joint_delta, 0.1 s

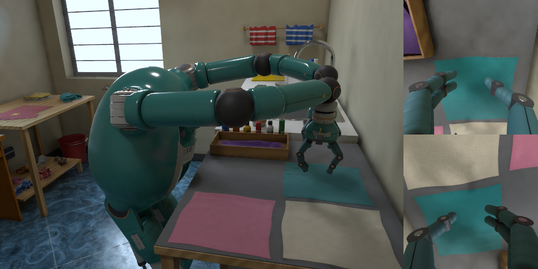R joints 107 40 -79 68 99 -89 -125, 578 -86 90, -1 1 -100, -100 7 1, 50, tips 0 -34 145, 12 33 146, -12 33 146. L joints 111 41 -84 66 -78 87 44, 589 99 96, 0 1 -100, 100 -7 0, 50, tips 0 34 146, 12 -33 147, -12 -33 146. Torso joints 452. Base. Camera 516 -1000 524, -29 89 -35, 95 30 -4

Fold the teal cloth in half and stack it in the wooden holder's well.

R507486484449503510431499t500500500i500500500m500499500 L501484497475497496524501t500500500i500500500m500501500 T499 B500500500
